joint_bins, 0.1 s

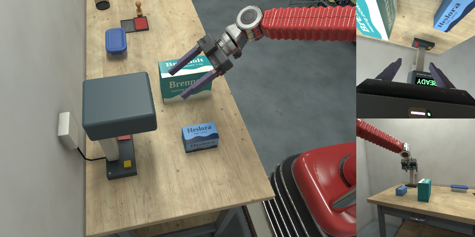R joints -49 17 91 59 47 -84, 342 637 244, -14 81 -57, -99 -17 -1, 96. Camera -203 751 837, 56 -12 -82, -20 -98 0

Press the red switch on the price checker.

129 126 128 127 129 128 255
